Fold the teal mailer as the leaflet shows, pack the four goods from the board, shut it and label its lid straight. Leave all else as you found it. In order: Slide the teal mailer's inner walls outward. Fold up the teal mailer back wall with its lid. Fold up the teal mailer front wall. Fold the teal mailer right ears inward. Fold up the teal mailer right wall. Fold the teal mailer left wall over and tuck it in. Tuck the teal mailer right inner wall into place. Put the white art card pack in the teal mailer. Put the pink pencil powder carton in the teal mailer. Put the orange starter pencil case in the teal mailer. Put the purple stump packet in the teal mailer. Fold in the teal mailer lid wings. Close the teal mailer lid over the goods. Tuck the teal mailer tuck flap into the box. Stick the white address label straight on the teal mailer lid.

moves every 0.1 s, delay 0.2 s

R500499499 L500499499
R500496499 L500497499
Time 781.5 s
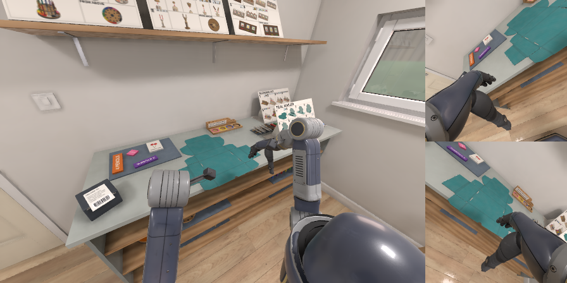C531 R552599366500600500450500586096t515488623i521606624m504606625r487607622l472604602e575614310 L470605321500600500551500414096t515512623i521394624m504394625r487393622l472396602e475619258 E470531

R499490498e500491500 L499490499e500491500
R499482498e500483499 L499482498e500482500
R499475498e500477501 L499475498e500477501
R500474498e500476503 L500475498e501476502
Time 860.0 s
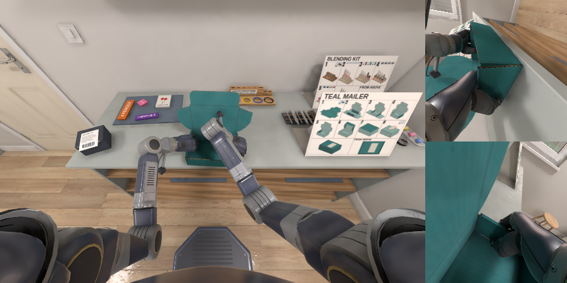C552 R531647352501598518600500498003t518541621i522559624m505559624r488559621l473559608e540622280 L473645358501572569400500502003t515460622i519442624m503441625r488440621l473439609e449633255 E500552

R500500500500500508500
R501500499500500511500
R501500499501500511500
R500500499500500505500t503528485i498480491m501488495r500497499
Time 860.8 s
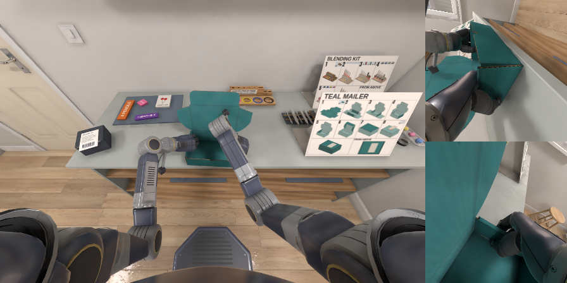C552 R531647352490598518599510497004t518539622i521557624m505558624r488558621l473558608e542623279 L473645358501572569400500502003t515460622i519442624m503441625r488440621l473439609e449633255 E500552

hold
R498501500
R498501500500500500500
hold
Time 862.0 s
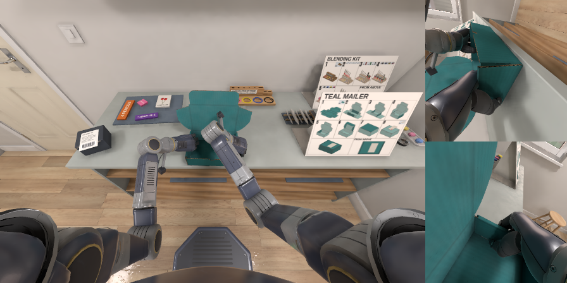C552 R531646353501596528600500497005t518538623i521558625m504558625r487558621l473559609e541624277 L473645358501572569400500502003t515460622i521442624m504441624r487440621l472440609e449633255 E500552

R499495504509500500500t501502499i499495498m500497499 Li497516493l500501500
R498496503507500500500i499497498
Rt501503499i500497499m501498499
Ri500498499 Li500518492
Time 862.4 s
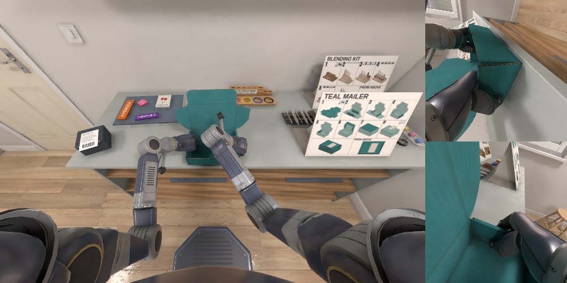C552 R531644354501592539600500497006t518536623i521557625m504558625r487558621l473558609e543626274 L473645358501572570400500501003t516460623i522442625m504441624r487441621l473441609e449633255 E500552

Ri500497500
Rm500497499
R499500500505500500500t501506499i500495499m500496499 Li497516493r500503499l500501500
R499502499510500500500i500495498
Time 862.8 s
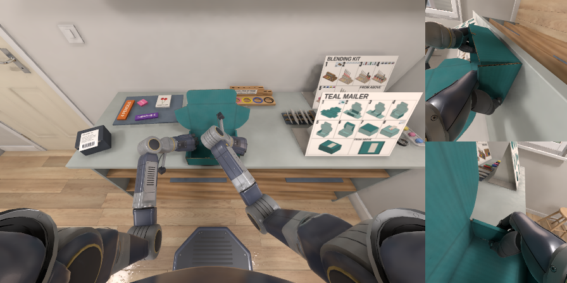C552 R531644355501591541600500497007t518536623i521557625m504558625r487559622l472558609e543626274 L473645358501572569400500501003t516460623i523442625m504441624r487441621l473441609e449633255 E500552

R498504499513500500500t501508498i500494498m500495498
R498504499514500500500 Li499518492
R498506498511500500500t503509498m500496499
Rt499510497m500497499
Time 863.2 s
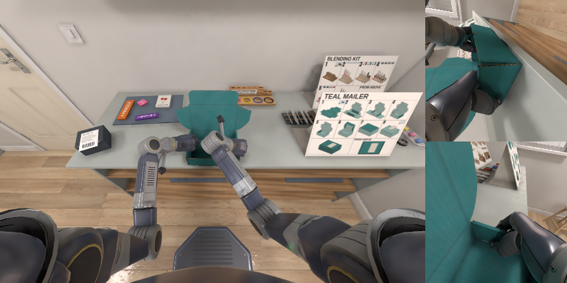C552 R531644355501585552600500498006t517536624i521556625m504557625r487558621l472558609e545628269 L473645358501572569400500501003t515460623i520442624m504441624r487441621l473441609e449633255 E500552

Rr500499500
Rm500496499
hold
R497509498508502500500
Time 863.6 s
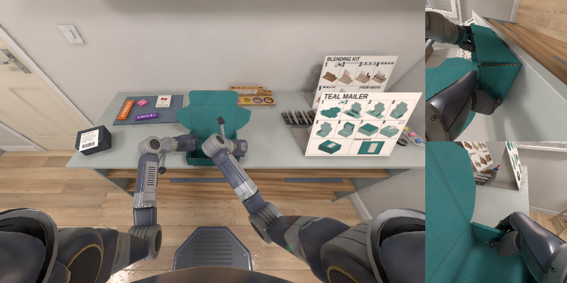C552 R531644355500584554600501499005t516536624i521556625m504557625r487557621l472558609e545629268 L473645358501572569400499501003t515460623i519442624m504441624r487441621l472441609e449633256 E500552

R497511498510502500500
R497512498
R497513498509502499500
hold
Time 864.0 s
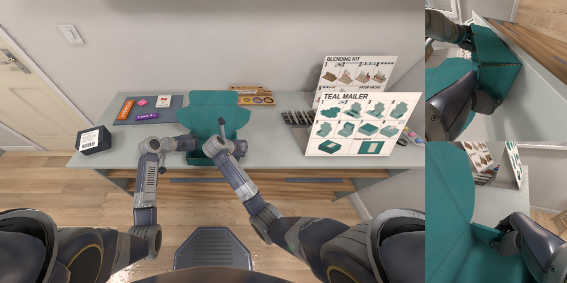C552 R531644355499583555600501499005t516536624i521556625m503557626r487557621l472558609e545629268 L473645358501572569400499501003t515460623i519442624m504441624r487441621l472441609e449633256 E500552

hold
R497515498510503499500
R497516498512503499500
R497517498
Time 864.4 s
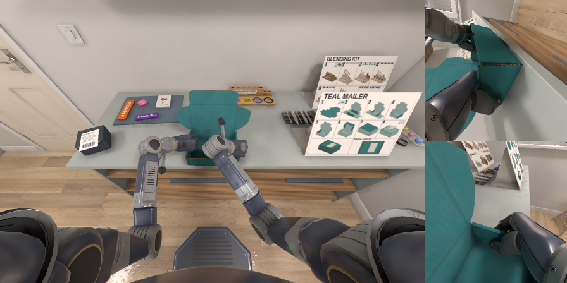C552 R531644356499583556600501500005t516536624i521556625m503557626r487557621l472558609e546629267 L473645359501572569400499501003t515460623i519442624m504441624r487441621l472441609e449633256 E500552

R497517498511503498500
hold
hold
hold
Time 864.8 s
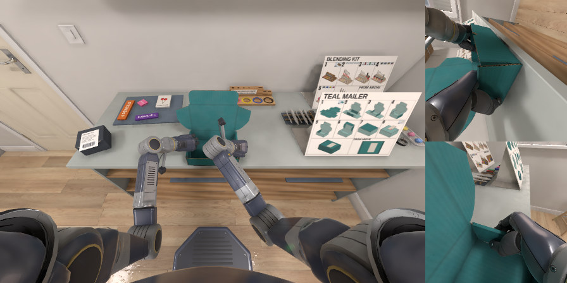C552 R531644356499583556600501501005t516536624i521557625m503557626r487557621l472558609e546629267 L473645359501572569400499501003t515460623i519442624m504441624r487441621l472441609e449633256 E500552

R498512499506504499500
R498507500500504499500
R498500501498503498500
R499495503496502499500
R499495506497501500500
